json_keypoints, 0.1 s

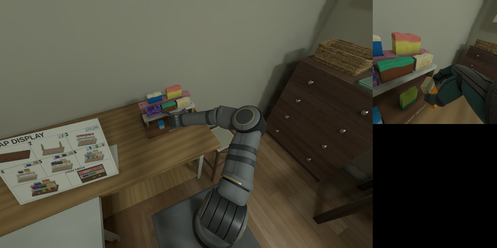R 601 -98 101, 51 11 -85, 38 -92 11, 27, tips 13 20 104, 20 60 105, 5 59 105. Base. Camera 12 126 736, 61 -28 -74, -41 -91 0
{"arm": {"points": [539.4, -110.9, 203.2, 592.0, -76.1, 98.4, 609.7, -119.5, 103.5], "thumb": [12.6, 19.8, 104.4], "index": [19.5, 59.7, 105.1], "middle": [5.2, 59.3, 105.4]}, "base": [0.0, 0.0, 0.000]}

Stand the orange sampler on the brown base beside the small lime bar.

{"arm": {"points": [548.3, -144.2, 196.0, 620.1, -114.7, 103.1, 627.6, -145.9, 104.5], "thumb": [14.6, 38.8, 99.4], "index": [18.5, 50.7, 103.1], "middle": [5.2, 50.3, 102.3]}, "base": [-0.1, 0.0, 0.000]}
